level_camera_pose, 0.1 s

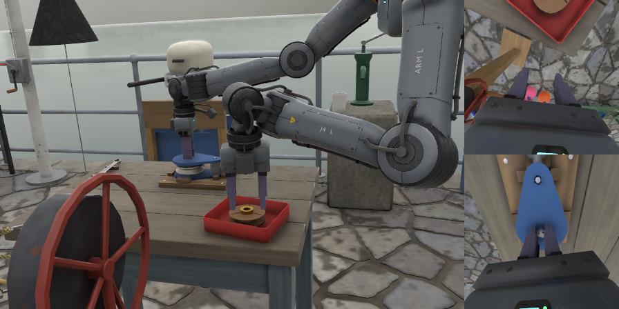R -160 419 1343, 0 100 0, -13 0 -99, 16. L 11 375 849, 0 100 0, 100 0 -5, 50. Base. Camera 507, -2 30 95, 100 6 0
R460605586500600500487500401016 L503594462500600500600500495050 B500500500

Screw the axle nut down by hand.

R460605586500600499443499418000
